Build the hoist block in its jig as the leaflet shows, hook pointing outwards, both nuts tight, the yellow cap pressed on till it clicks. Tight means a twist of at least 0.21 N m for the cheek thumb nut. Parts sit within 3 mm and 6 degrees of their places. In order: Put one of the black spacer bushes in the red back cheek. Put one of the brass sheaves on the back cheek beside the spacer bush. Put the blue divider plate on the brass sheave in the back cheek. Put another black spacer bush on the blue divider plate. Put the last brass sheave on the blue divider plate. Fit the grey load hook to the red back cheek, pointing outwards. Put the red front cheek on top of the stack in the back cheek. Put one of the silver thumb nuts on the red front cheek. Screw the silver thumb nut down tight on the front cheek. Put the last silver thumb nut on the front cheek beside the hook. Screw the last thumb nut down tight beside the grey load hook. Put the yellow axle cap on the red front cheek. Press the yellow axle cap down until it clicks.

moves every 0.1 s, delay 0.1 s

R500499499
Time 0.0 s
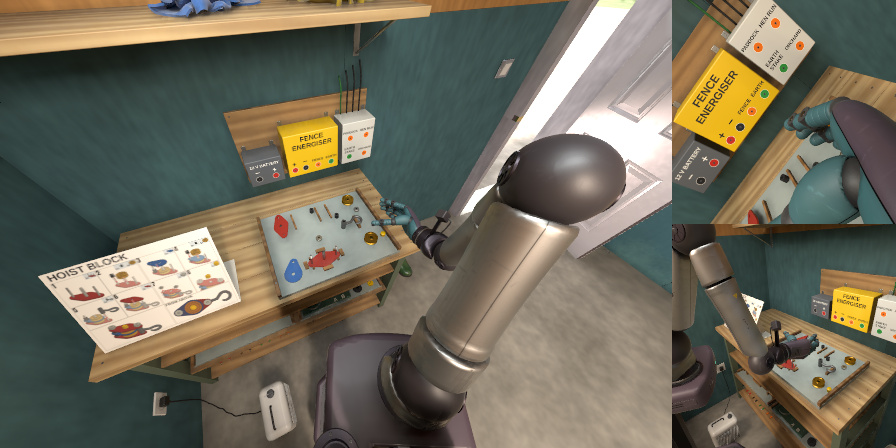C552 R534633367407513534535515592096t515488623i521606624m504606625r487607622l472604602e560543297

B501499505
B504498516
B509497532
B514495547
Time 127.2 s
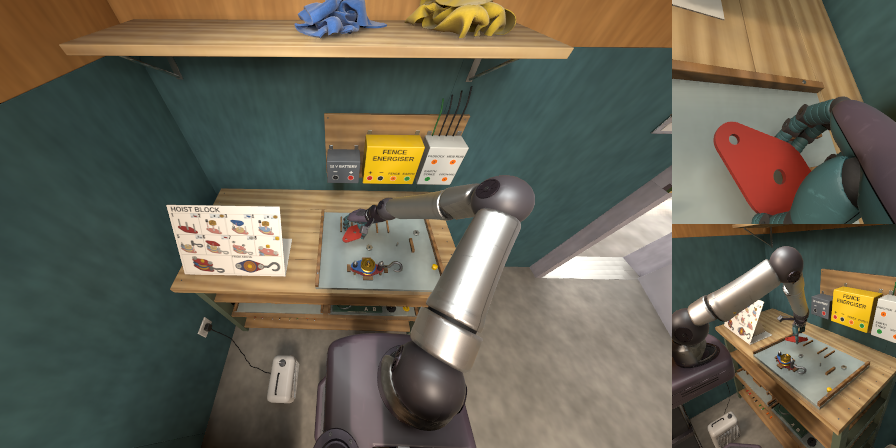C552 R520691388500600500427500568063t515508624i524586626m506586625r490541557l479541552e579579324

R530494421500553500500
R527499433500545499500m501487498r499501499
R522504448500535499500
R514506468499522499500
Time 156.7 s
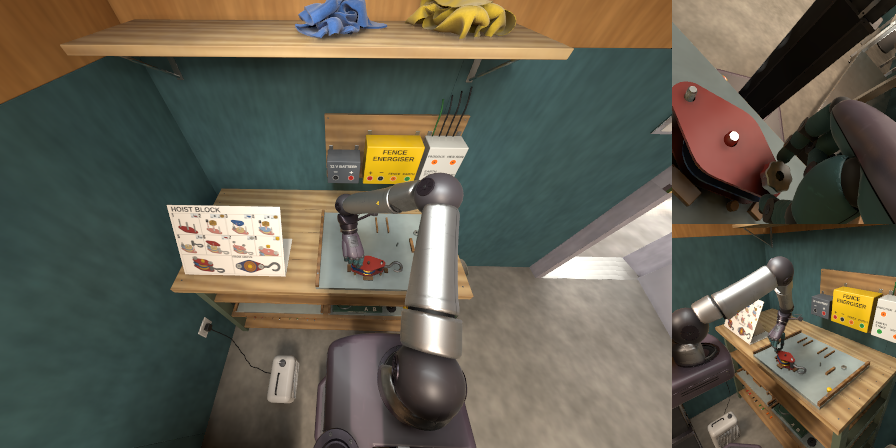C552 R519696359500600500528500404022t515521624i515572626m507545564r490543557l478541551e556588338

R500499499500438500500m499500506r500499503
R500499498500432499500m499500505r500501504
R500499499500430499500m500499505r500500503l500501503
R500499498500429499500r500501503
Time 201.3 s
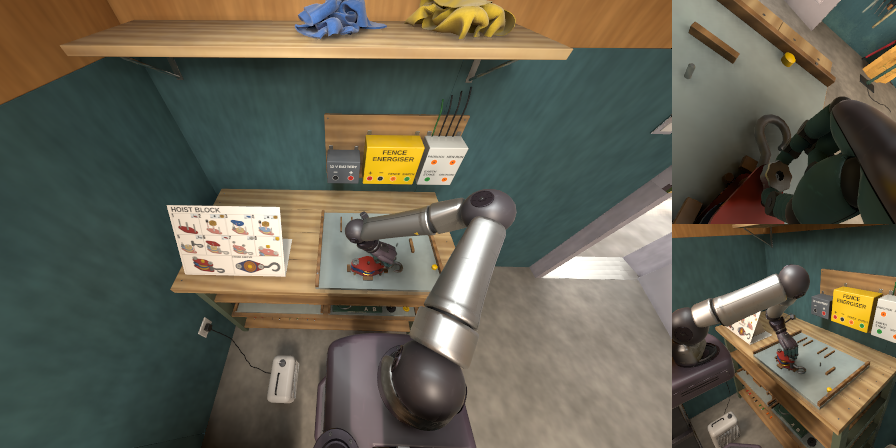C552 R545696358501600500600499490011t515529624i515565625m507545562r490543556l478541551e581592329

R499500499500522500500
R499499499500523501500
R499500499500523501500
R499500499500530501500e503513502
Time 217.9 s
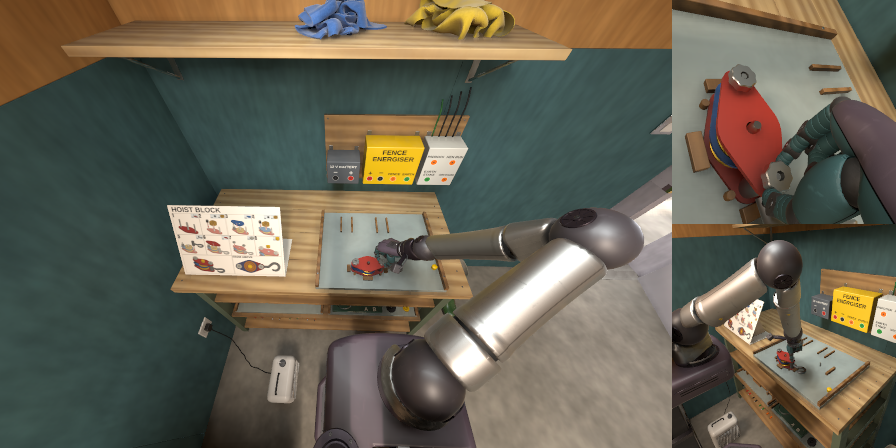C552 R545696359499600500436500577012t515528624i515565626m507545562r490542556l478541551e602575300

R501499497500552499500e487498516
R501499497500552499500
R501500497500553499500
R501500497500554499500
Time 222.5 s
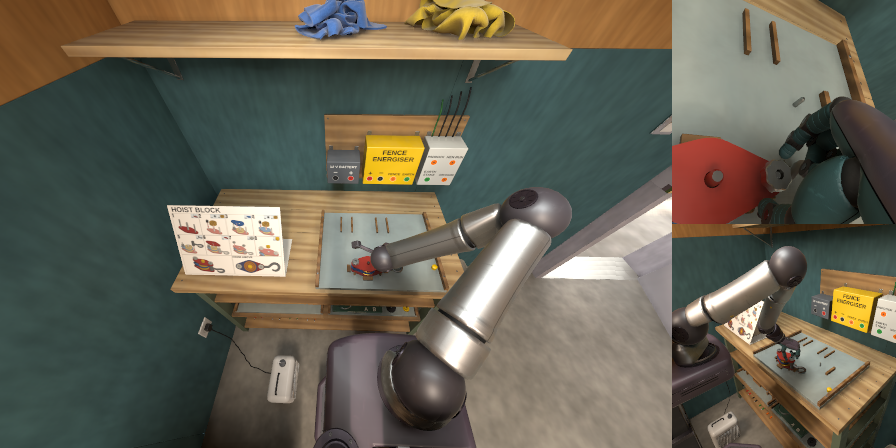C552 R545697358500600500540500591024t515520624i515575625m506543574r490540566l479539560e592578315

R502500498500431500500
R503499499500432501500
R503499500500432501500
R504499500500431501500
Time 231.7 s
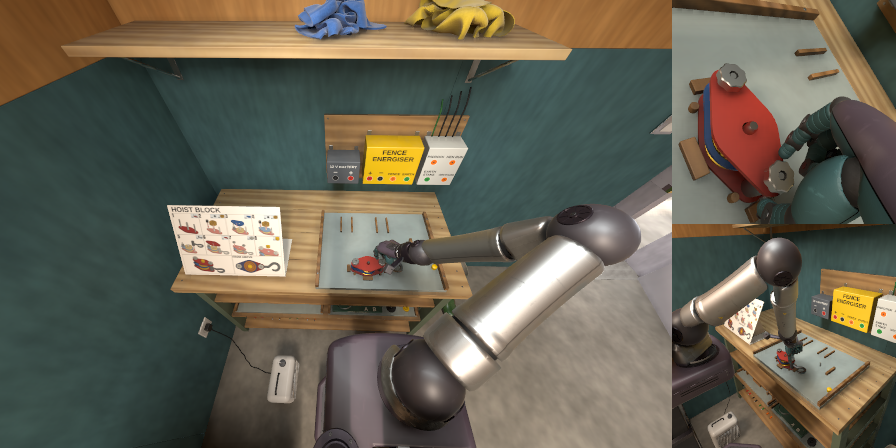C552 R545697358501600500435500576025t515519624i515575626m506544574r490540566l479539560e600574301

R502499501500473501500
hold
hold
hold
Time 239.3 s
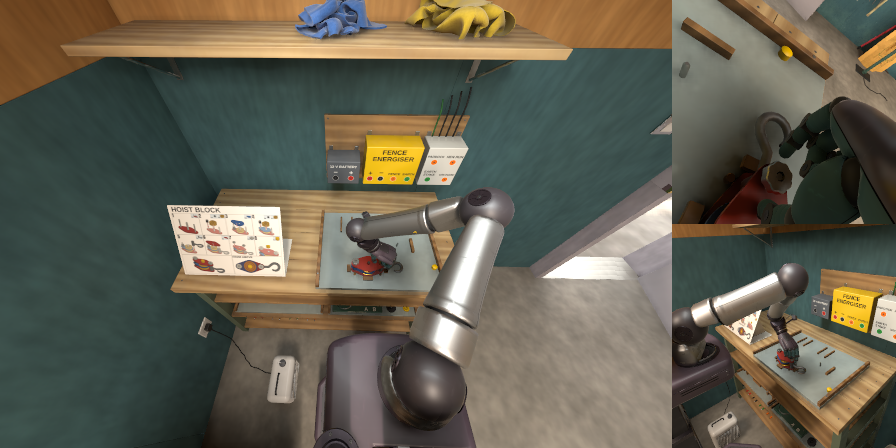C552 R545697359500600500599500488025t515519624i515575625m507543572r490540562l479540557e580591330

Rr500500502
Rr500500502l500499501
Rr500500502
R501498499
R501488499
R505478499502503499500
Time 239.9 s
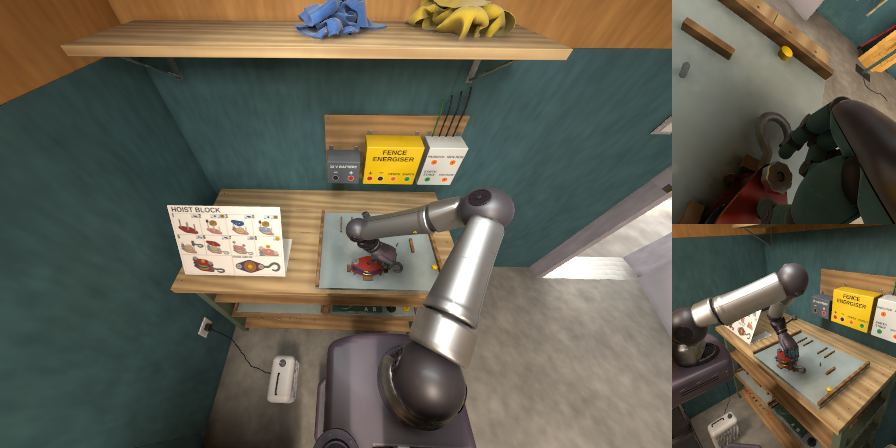C552 R545697359500600500599500488025t515519624i515574625m507544574r490540566l478539560e580591330

R522473499508515498500
R541475499515529496500e520482479
R557483499521540492500e523487478
R563490500523545489500e520494483
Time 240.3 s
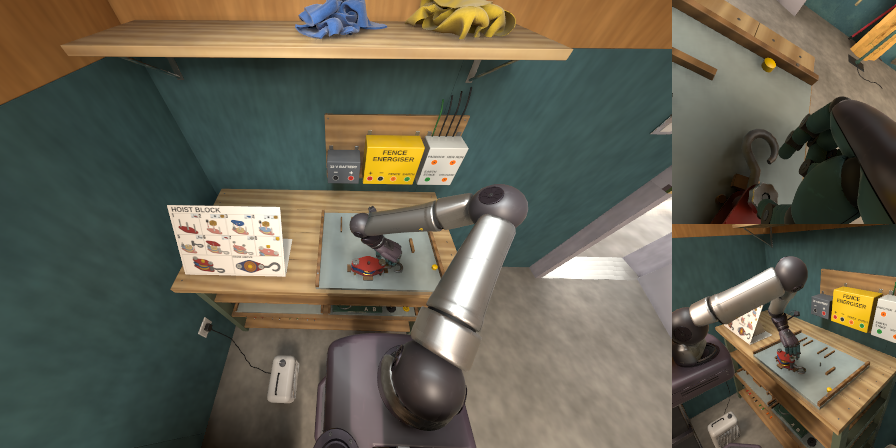C552 R551690359502600507597500475025t515519624i515574625m507544574r490540566l478539560e583586325

R565498500522547486500e514502490
R565502502520547483500e510509497
R565508503518548480500
R564513504515547478500
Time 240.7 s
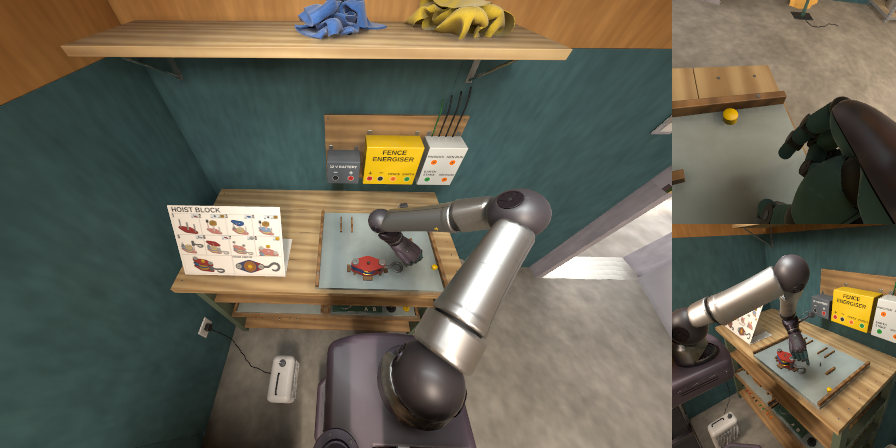C552 R572688360524594525572500431025t515519624i515574625m507544574r490540566l478539560e589585321

R563522504512546476500
R558529505509543477500
R543534504505532482500
R527533502503520488500
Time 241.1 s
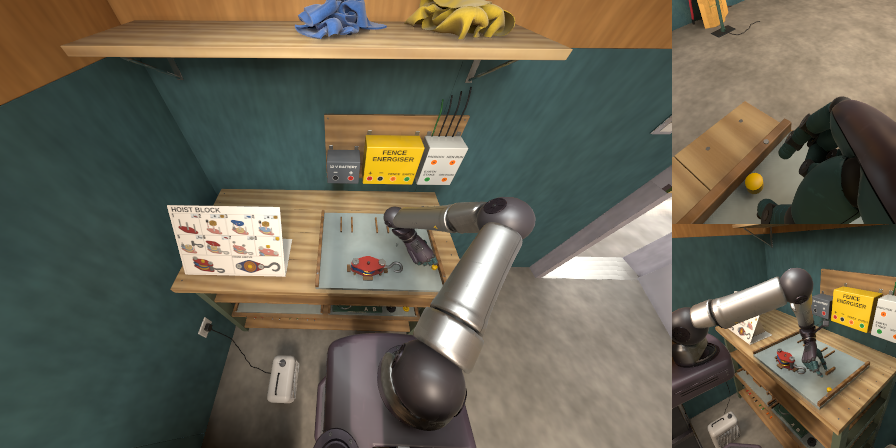C552 R594693362558580516528500404025t515519624i515574625m507544574r490540566l478539560e589595325

R512524500501509494500
hold
R501504499
hold
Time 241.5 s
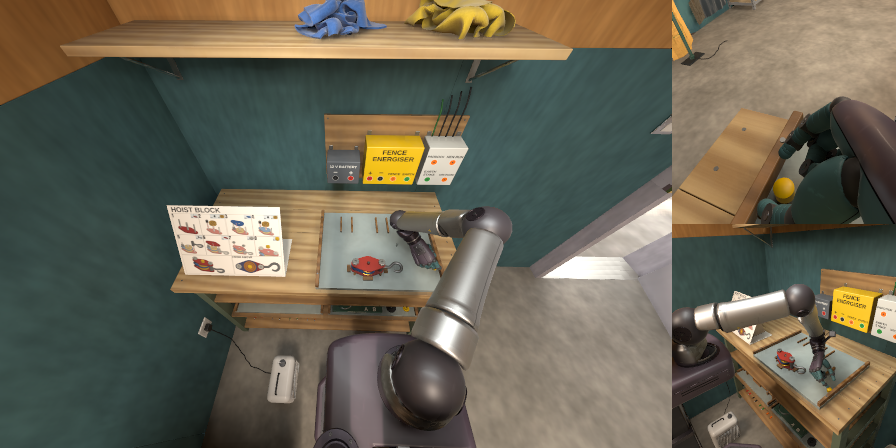C552 R601702362568573507510500400025t515519624i515574625m507544574r490540566l478539560e587606329

hold
R500503496500501501500
R499507494
R499512494
R499515496
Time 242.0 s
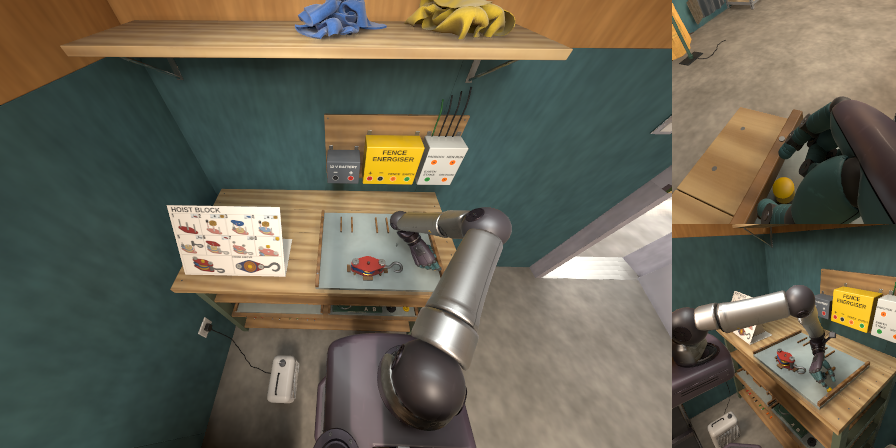C552 R601703361568573506509500400025t515519624i515574625m507544574r490540566l478539560e587606329

R500516498
R500515499
R500512499
R500509499
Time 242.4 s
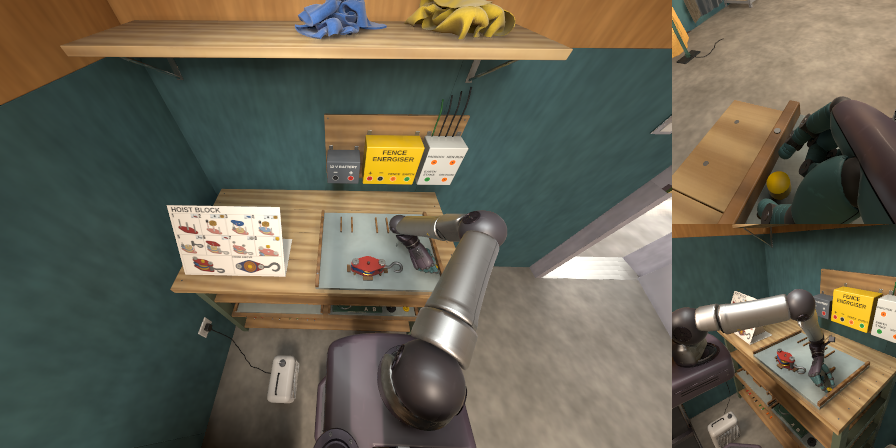C552 R601708361568573506509500400025t515519624i515574625m507544574r490540566l478539560e587610330

hold
hold
hold
hold
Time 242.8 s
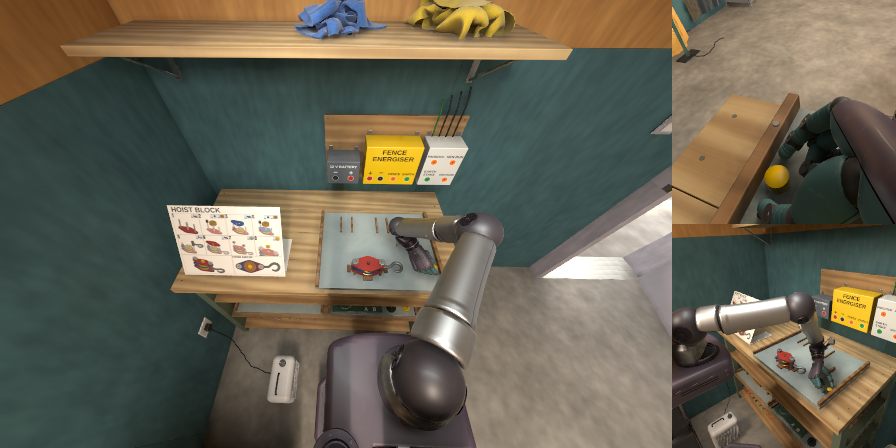C552 R601710361568573506509500400025t515519624i515574625m507544574r490540566l478539560e587612330

Rt500511500i500488500
hold
Rt499511500i500488500
Rt499509500
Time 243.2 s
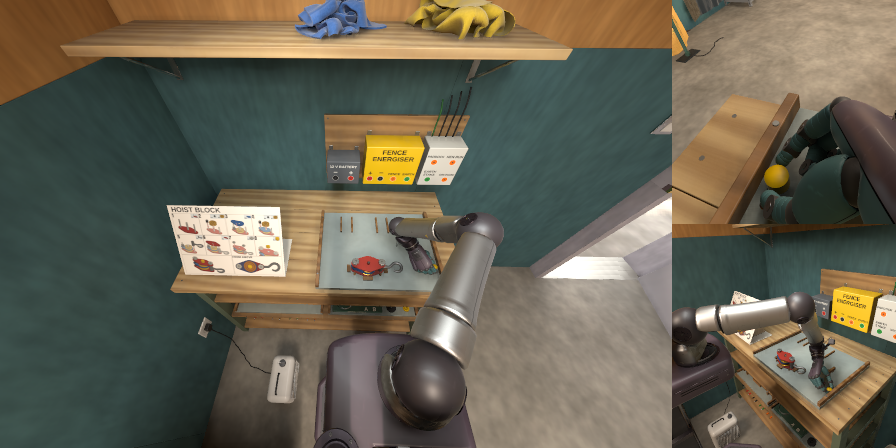C552 R601710361568574506509500400011t515528624i515564626m507544574r490540566l478539560e587612330

Rt500499500i500498499
Rt500506498i501491497m499500499r500500499l501501499
Rt501512495i503484494m500500497r500500497l501500497
Rt501510497i502490497
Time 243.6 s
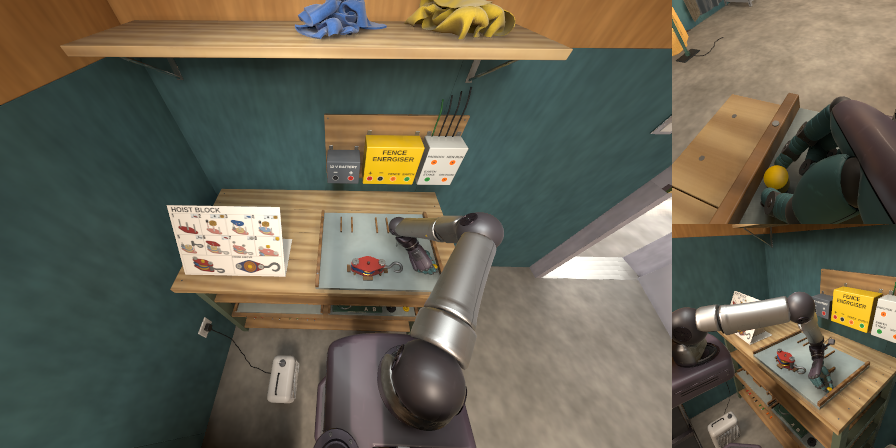C552 R601710361567574506509500400009t515529624i515561625m506544573r490540565l479539559e587612330

R499492499t500508498i501494498m500500497r500500497l501500497
R498479499m500500497r500500497l501501497e504488496
R487466498500494500500m500500497
R469457496500484500500t501507498m500500497r500500497l500500498
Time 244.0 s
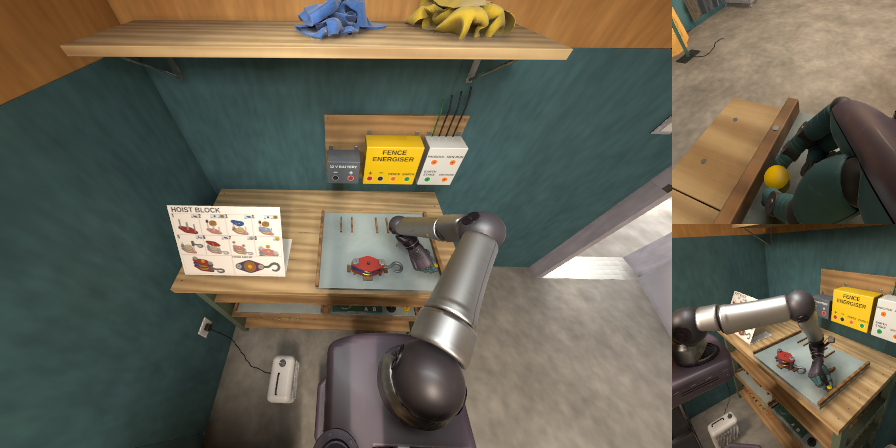C552 R601707361567574506509500400009t515529624i516561625m507544569r490540561l479540555e587610330

R448457494500473500500m500500497r500501497l500500498
R433463492500465499500
R425472491500461499500m500500497r500501498l500501498e469468509
R422480490500459500500
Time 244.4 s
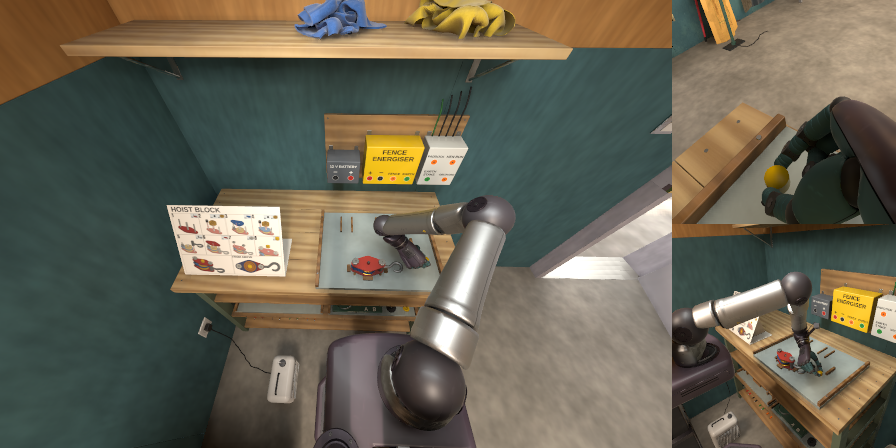C552 R584694360563573526538500408009t515529624i516561625m507544566r490541558l479540553e584597329

R421486491500458500500m500501497r500501498
R421491491500458500500t501509498i501491498l500501499
R421495491500458500500t501508498i501492498r499501499e454495517
R421498491500458500500t501507498i501493498r499502499e453501517
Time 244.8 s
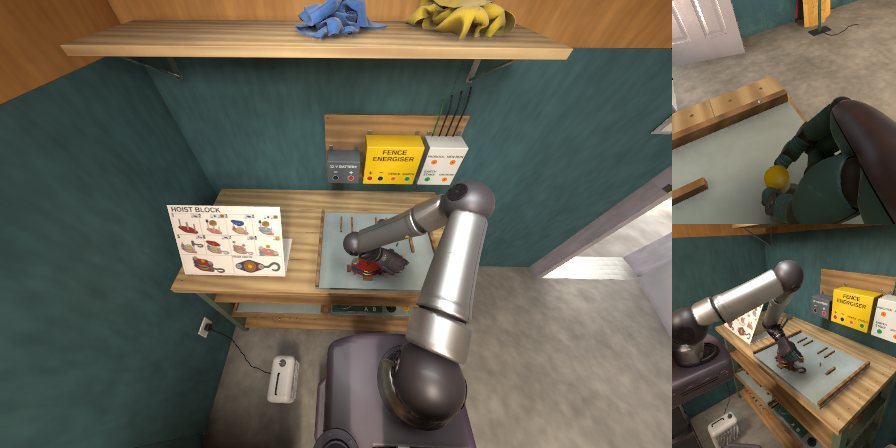C552 R558690358545573551576500435009t515529624i515561625m507545563r490541556l478541551e571590334

R430503492500462501500t501508498i501492497
R444508494500469501500t501507499i501493498
R463510496500479500500
Rt501508498
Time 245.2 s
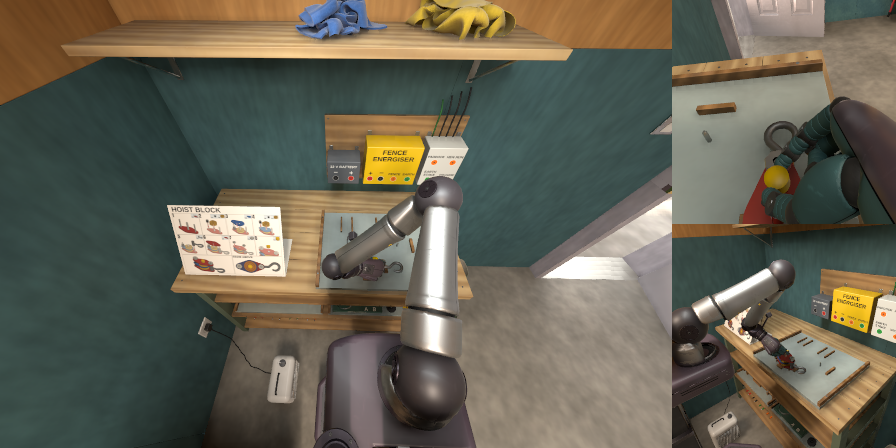C552 R536691357520573565595500470009t515529624i516561625m507545563r490543556l478541551e557591339

hold
R499501499
hold
R501500499500500501500
hold
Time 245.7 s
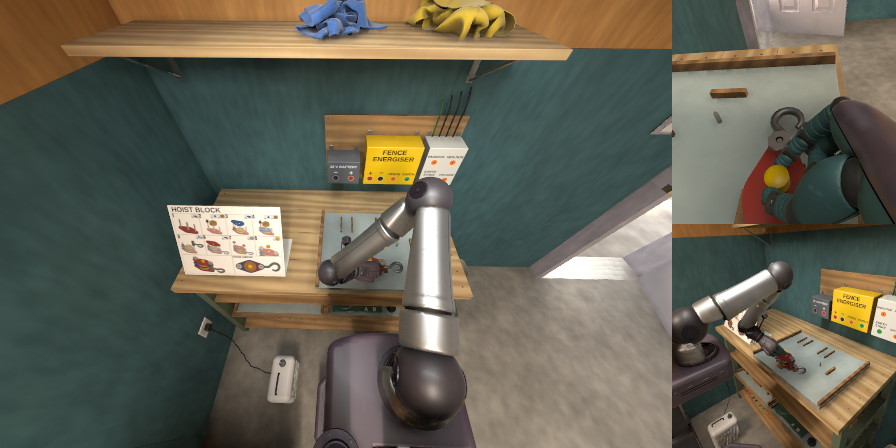C552 R532693357516573566597500476009t516529624i515561625m507545563r490543556l478541551e553593340

hold
R501500501500500501500
R502502503500500502500
R502503503
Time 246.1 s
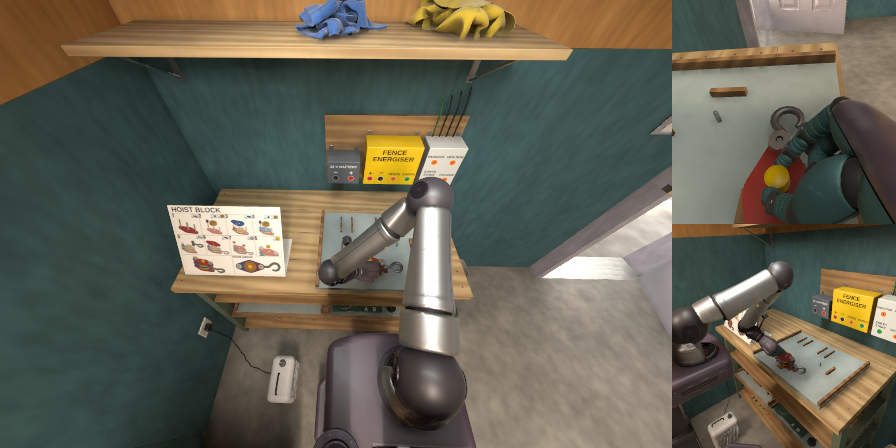C552 R532693357516574566597500477009t516529624i515561625m507545563r490543556l478541551e553592340

R502503502
R501502500500500501500
hold
hold
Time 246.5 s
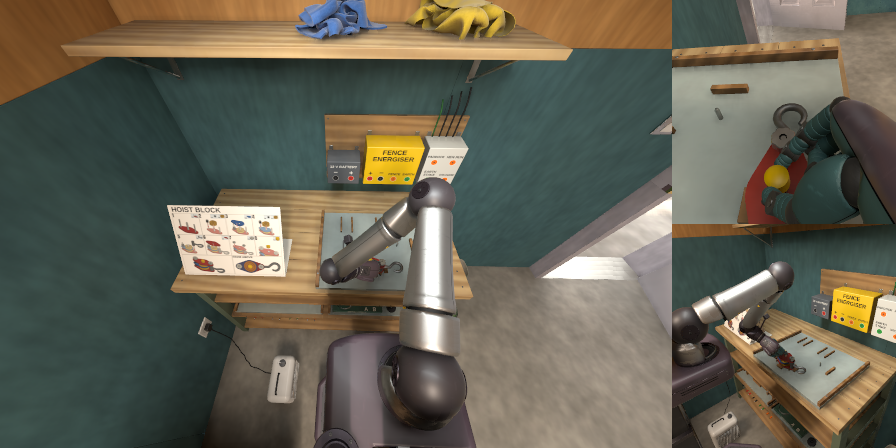C552 R532694358514574566597502477009t516529624i515561625m507545563r490543556l478541551e554593340

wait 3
R501500499
R501502499
R501504499
R501505499
R501505499
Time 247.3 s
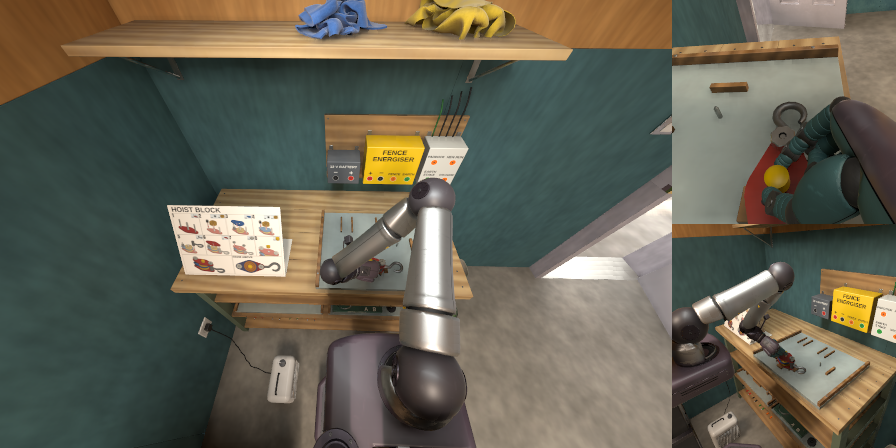C552 R532694358514574566597502476009t516529624i515561625m507545563r490543556l478541551e554593340

R500506499
R500506499
R500506499
R501505499
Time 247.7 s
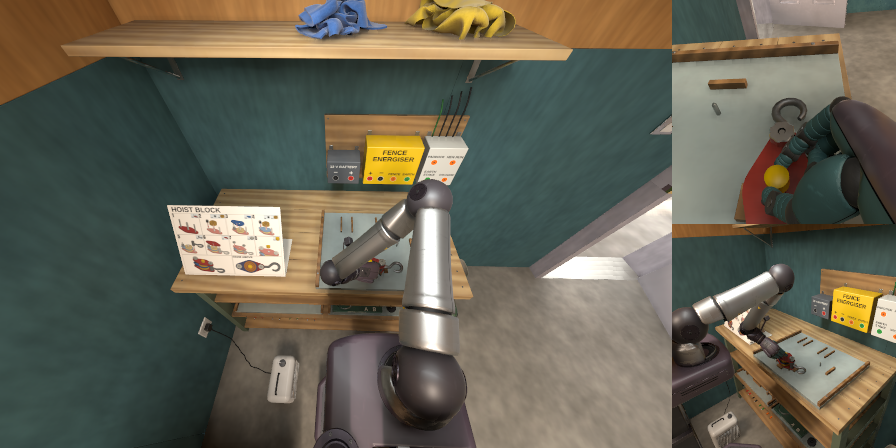C552 R532697358514574566597502477009t516529624i515561625m507545563r490543556l478541551e554595340

hold
hold
Rt500509498i502491497
Rt500511497i502489496
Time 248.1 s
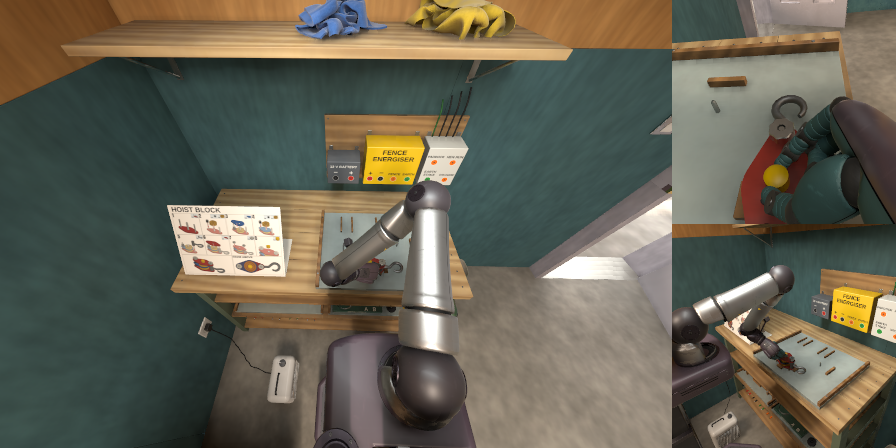C552 R532698358514574566597502477009t516530624i516561625m507545563r490543556l478541551e553596341

Rt500513497i502487496
Rt500515495i502486495
Rt500512496i501489496
Rt500504499i500496499
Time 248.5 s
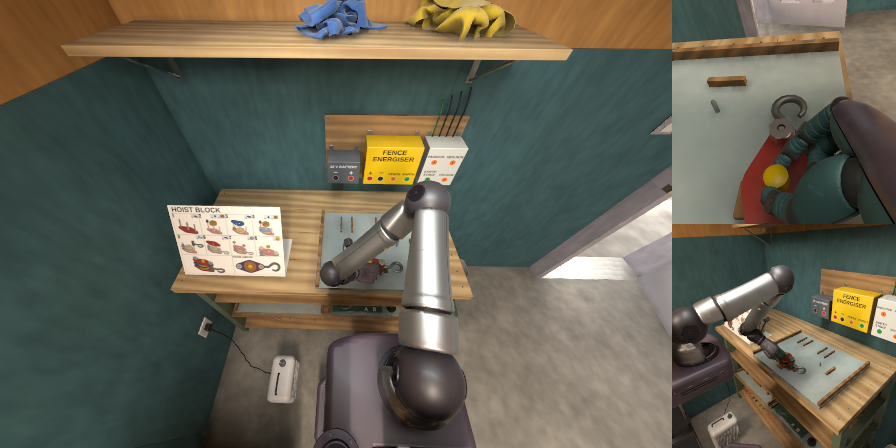C552 R532698358514574566597502477008t516530624i516560625m507545563r490543556l478541551e553596341

R501499499t500498500i500501500
Rt500497500i500503500
R501498499t500495500i500505500
R501495499
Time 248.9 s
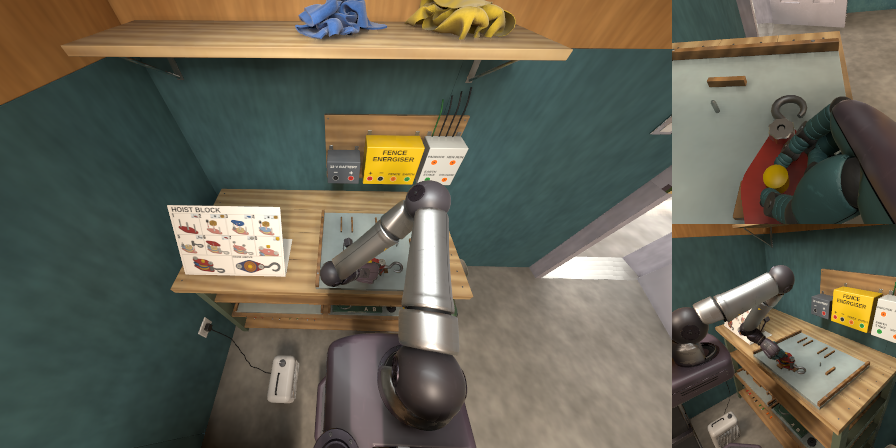C552 R532698358514574566597502477011t516527624i516562625m507545563r490543556l478541551e553596341

R501491499t500499500i500504500m500500501r500499501l500500501
R501485499t499500500i500504500m500499505r500498504l500500503
R501480499m500499506l500499503
R500479499t499499501i499502501m500500506r500499507l501498505
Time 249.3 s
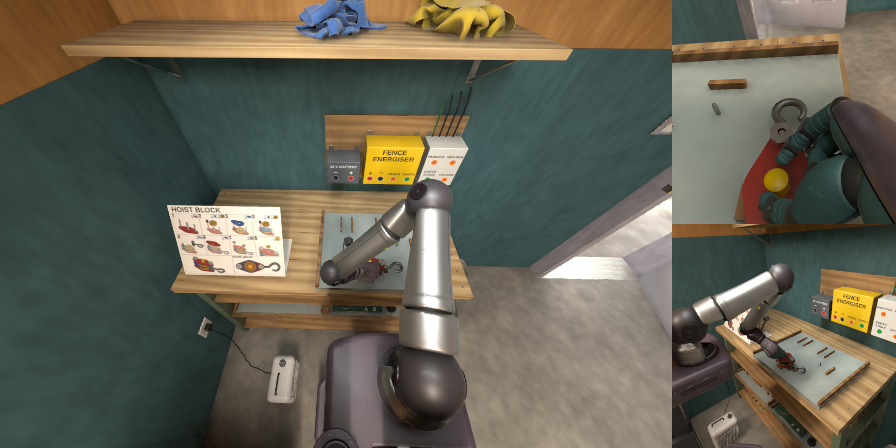C552 R532696358514574566597502476016t516525624i516567625m507545564r490542557l478541552e554594340

R500482499m500500506r500499505l500499503
R500488499m499500505r500500504l500500503
Rm499500502r500500502l500500502
Rm500500502r500500502
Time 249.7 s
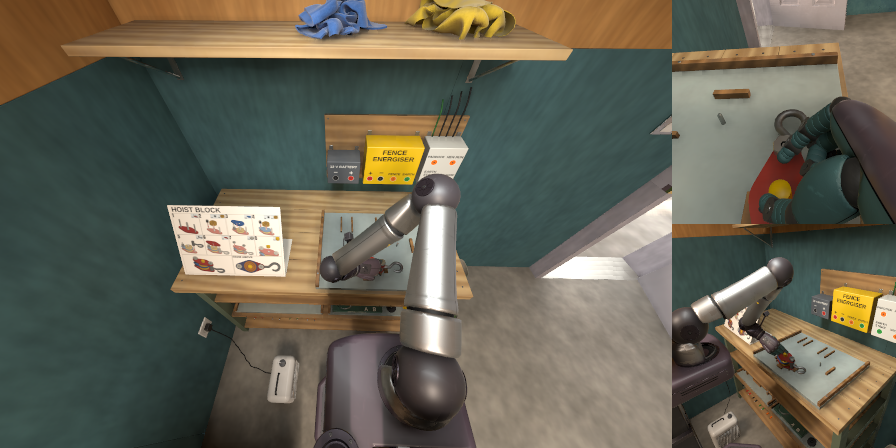C552 R532690358514574566597502477018t515524625i515570626m507544572r490540564l478540557e555589338

R501499499l501500501
Rl501500501
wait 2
Ri500501500l500499501
Rt515507500i500509500m499499504r500500501
Rt540525492i501532497m498509530r500498515l501498505
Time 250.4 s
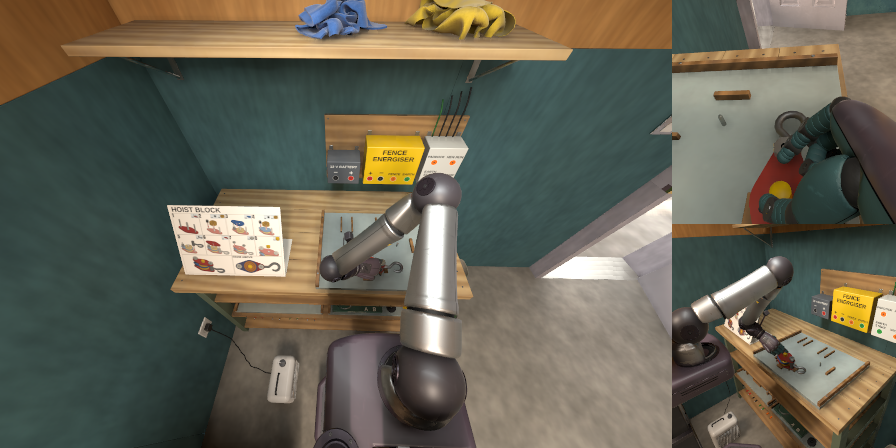C552 R532689358514574566597502477018t515523625i515570626m507544574r490540566l479539559e555588338

Rt550545477i503558484m496551551r497523547l497507528
Rt536558461i509556477m497596531r492574548l486542544
Rt502559455i508536479m500595499r493604512l478576524
Ri508515488l484574497
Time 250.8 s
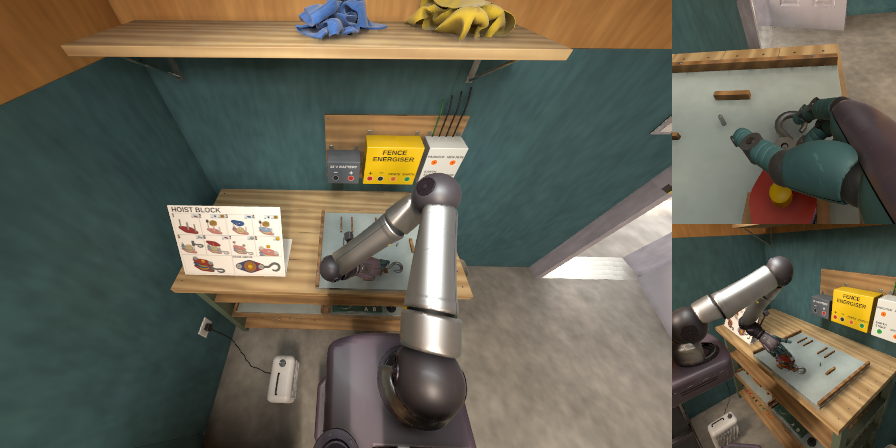C552 R532689358514574566597502477028t569565604i518624614m502592627r487563614l476546590e555588338

Rt489517486i504507493m502522484r500528486l495540486
Rt496501501i499493507m500501500r500503498l500510493
Rt499486510i492463523m499462519r501477514l501493505
Rt490472514i490430527m500412508r504428510l507460514
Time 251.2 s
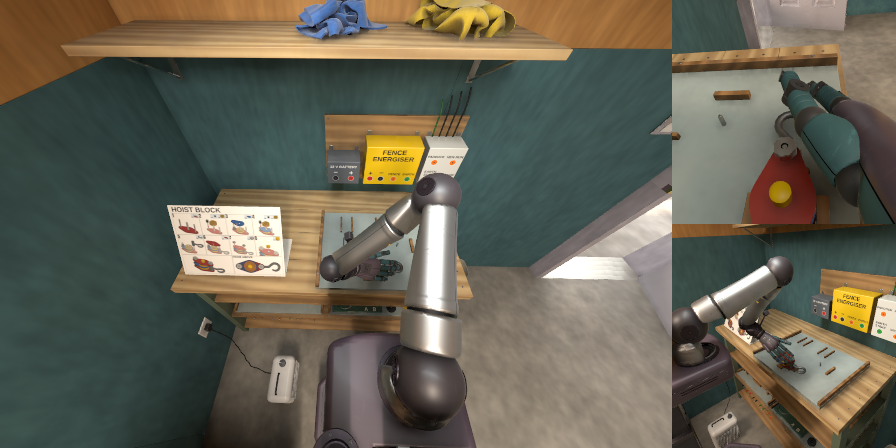C552 R532689358514574566597502477028t559602575i525639602m504650606r483638604l459617591e555588338

Rt478460509i495421513m502406470r507407475l516429494
Rt468456498i499448502m502437452r506432453l516434466
Rt476469493r503474454l505463460
Rt486485494i500494498m501496488r501496479l504492474
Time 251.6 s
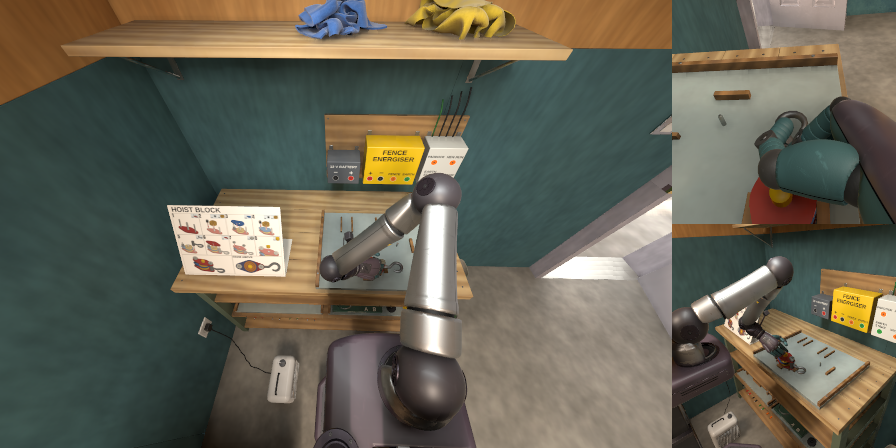C552 R532689358514574566597502477000t537563588i517555626m505548590r489544588l472547588e555588338

Rt493496495i501497499m501499494l504500491
R501499499500500499500t497498498l502500496
R501499499498497498500i500499500m500500497r500500499e501501500
R501499499495493495500t499499499
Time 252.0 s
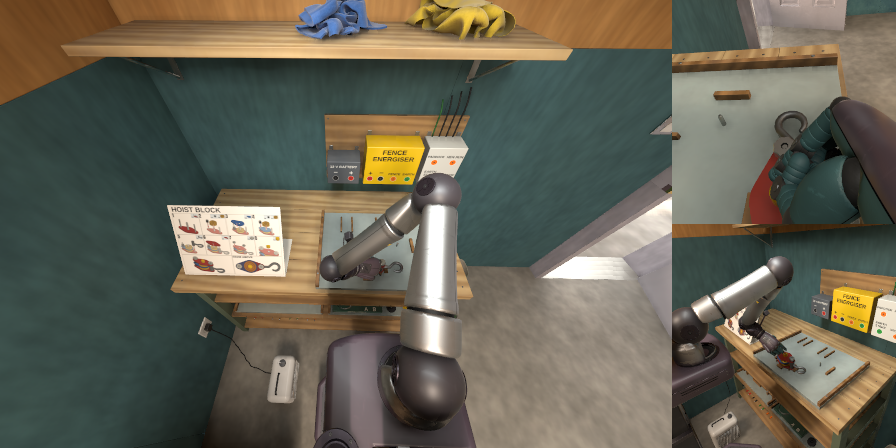C552 R532689358514574566597502477000t523545582i517549625m507543575r490540567l477539561e555588338

R501499500491485492500t499500498i499500500l500500499
R501499500487478487500
R501499501483471483500i500499500
R501500501479466480500
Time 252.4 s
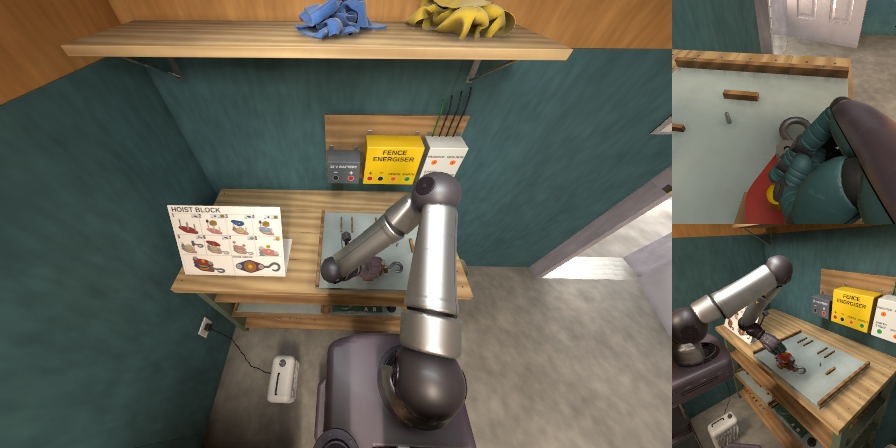C552 R532689358512578561599493490000t521544580i517548625m506543574r490540566l478539560e554587338

R501501501477462478500
R500502501477462477500e493482494
R500503501478464479500
R500503501481468481500
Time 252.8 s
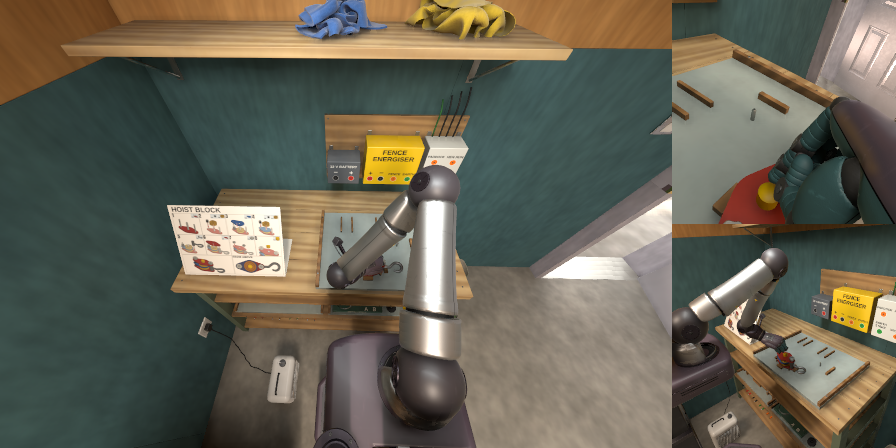C552 R532690358510589545591473533000t521544580i517547624m506543574r490540566l478539560e551581336

R500502500485475485500
R500502500490482490500
R500501499494490494500
hold
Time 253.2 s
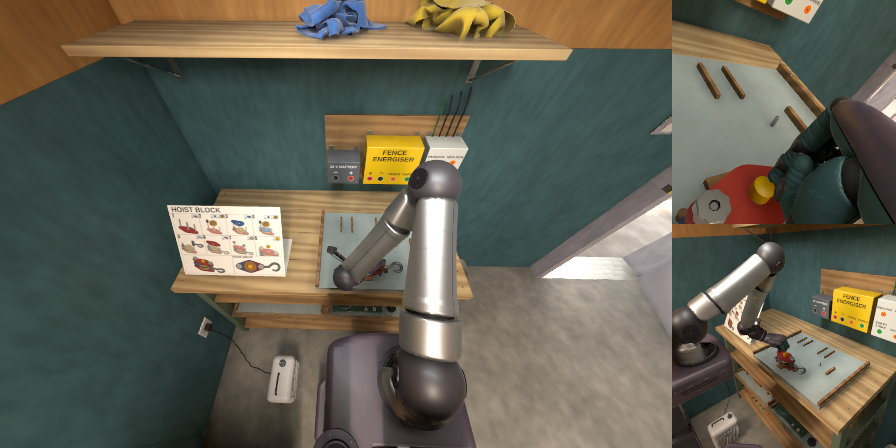C552 R532691358515594532570467564000t521544580i517548624m506543574r490540566l478539560e549577334

hold
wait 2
R501500499
R501502499
R501504499
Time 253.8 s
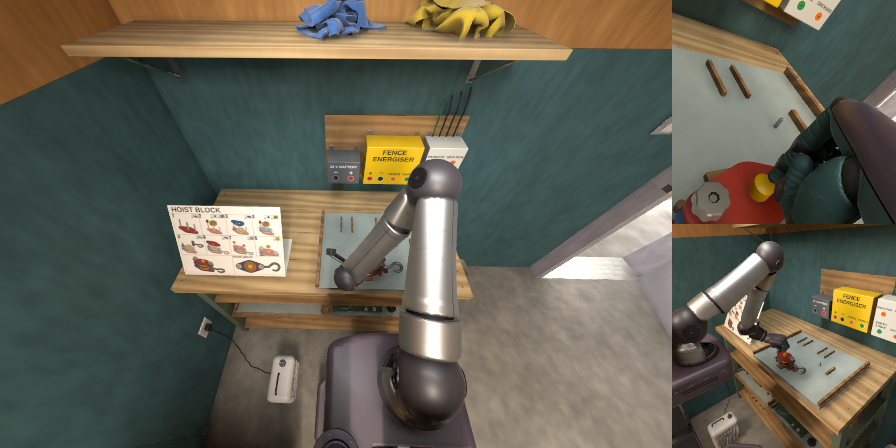C552 R532692358516594530566467567000t521544580i517548624m506543574r490540566l478539560e549576334

R501505499
R501506499
R501506499
R500506499
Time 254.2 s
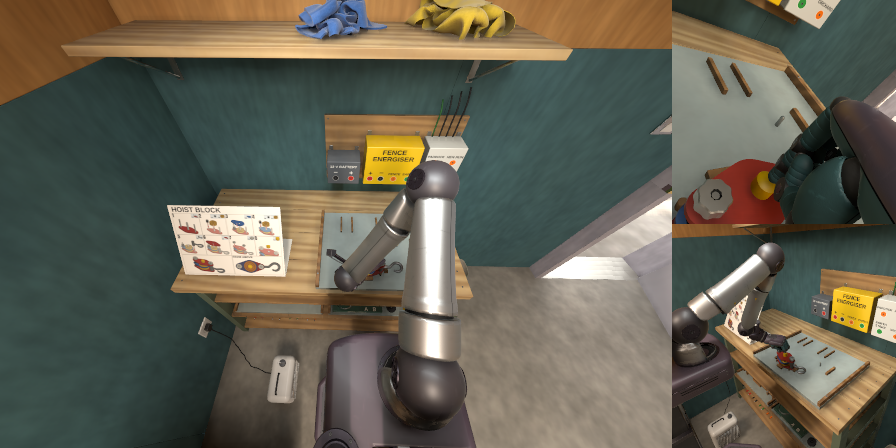C552 R532693358516594530566467567000t521544580i517548624m506543574r490540566l478539560e548578335

R500505499
R500507499
R501508499
R501509499
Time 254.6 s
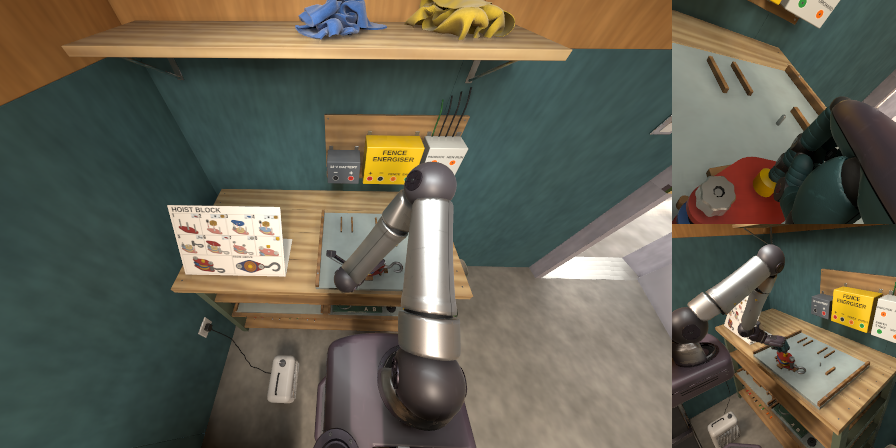C552 R532694358517594531566466567000t521544580i517549625m506543574r490540566l478539560e548579336

R501511499
R501513499
R501500500500500500500
R501500500499500501500i500498499
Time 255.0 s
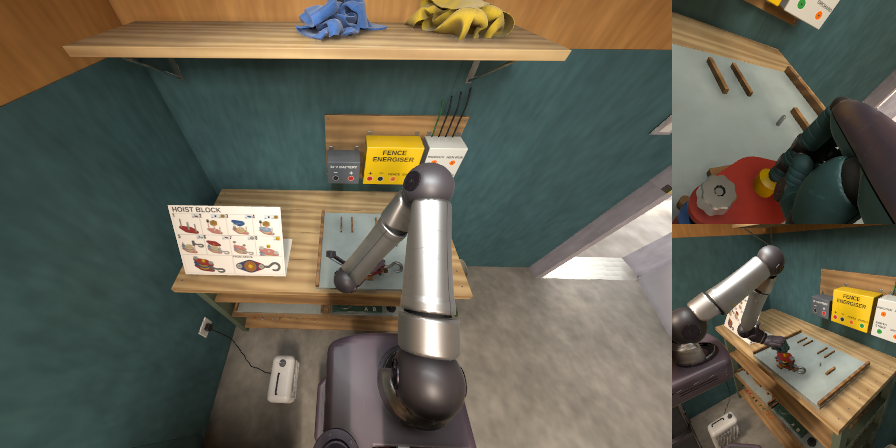C552 R532695359517593532566465567000t521544580i517549625m506543574r490540566l478539560e547580337

Ri501497499
Ri501497499
Ri501497499
Ri500497499
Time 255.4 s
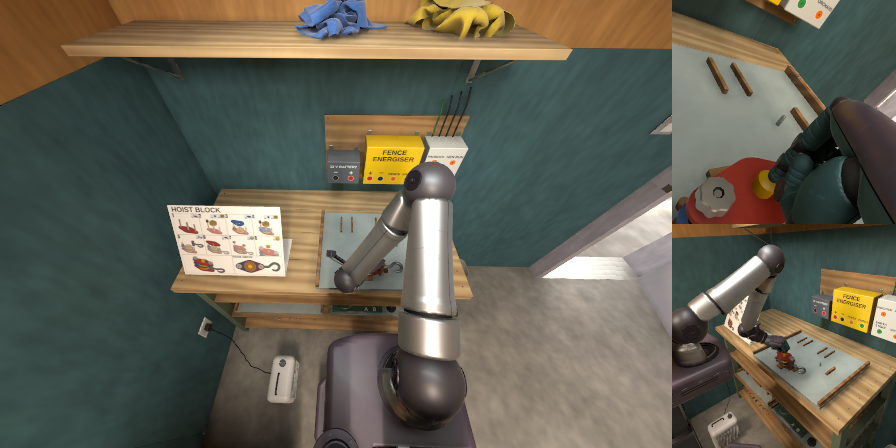C552 R532694358517594531566466567000t521544580i518548624m506543574r490540566l478539560e547579335

R500500499499500500500i500497499
R500496498
R500491498i500499499
R501480496
R501469492i500502501
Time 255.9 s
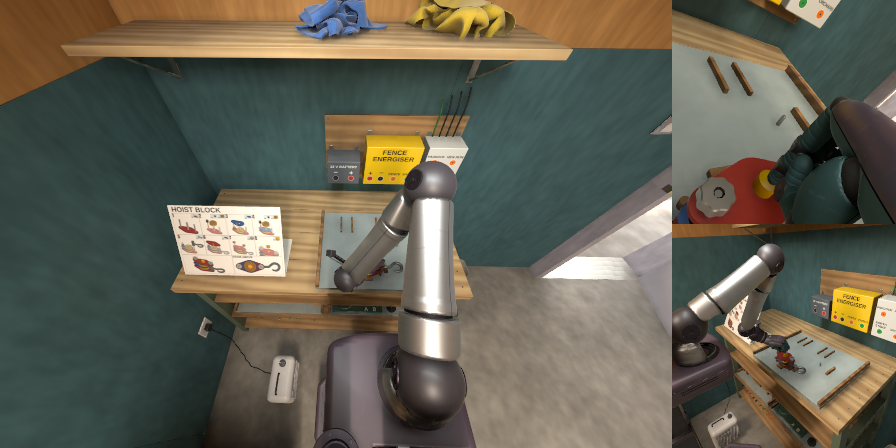C552 R532693358517594530566467567000t521544580i518545624m506543574r490540566l478539560e548578335

R502459486i500500501
R502453479e509456468
R502452472i500501500
R503455468i500502501
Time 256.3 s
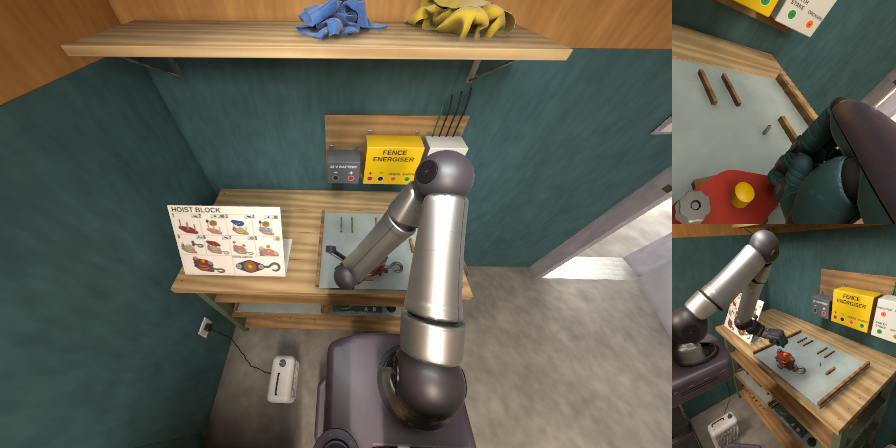C552 R532682354517594530566467567000t521544580i518546624m506543574r490540566l478539560e549567327

R503463469i500502501
R503472474
R502483483i499501500
hold
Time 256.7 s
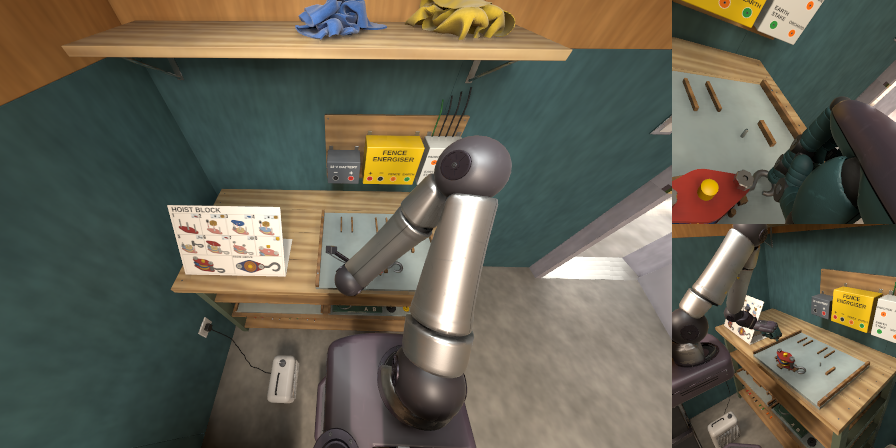C552 R533669345516594530566467567000t521544580i518547624m506543574r490540566l478539560e551554316

R501497496
hold
Ri500502501
hold
Rt500500501i500503501
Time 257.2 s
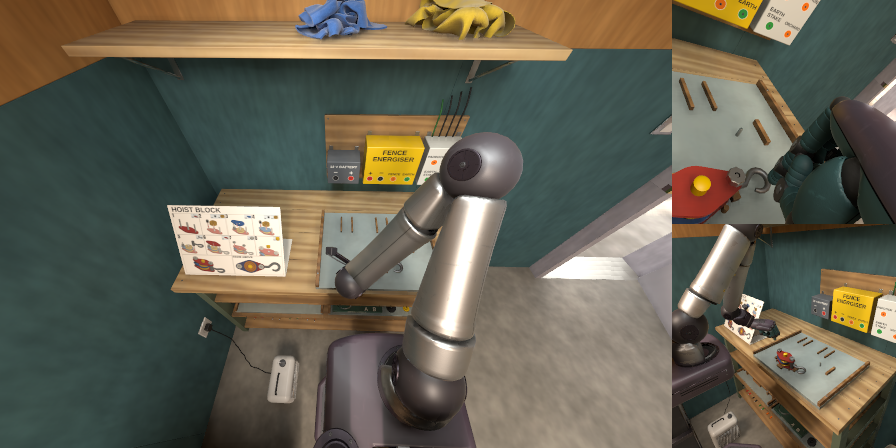C552 R533667343517594530566467567000t521544580i517546624m506543574r490540566l478539560e550552313

Rt499500513i499514504m500500508r500499503
Rt497486535i499534504m499508527r500497519l501498510
Rt495459542i501543502m498534545r498519546l499506534
Rt495447528i504540498m498557540r497553551l496535547
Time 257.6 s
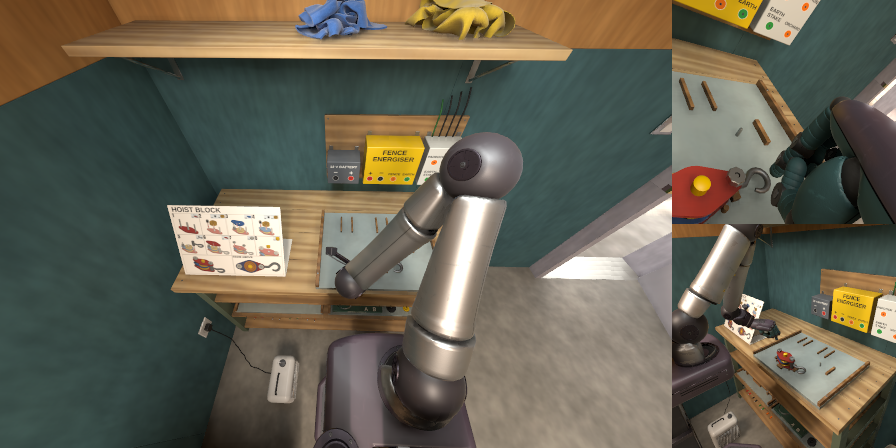C552 R533667343517594530566467567000t520543595i517560628m506544585r490538572l478538562e550552313

Ri504531495m499546523r498566533l492563532
Rt499479499m499532505r500542511l496557509
Rt500492499i501512497m500514500r500519499l499528496
Rr500508498l501509496
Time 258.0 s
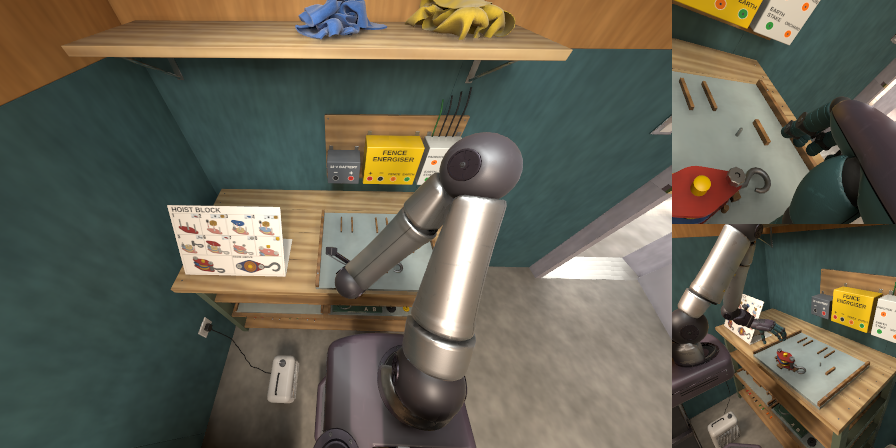C552 R533667343517594530566467567093t515491624i520599626m504599626r488598623l472593607e550552313

Rl500505497
Rr500504499
hold
hold
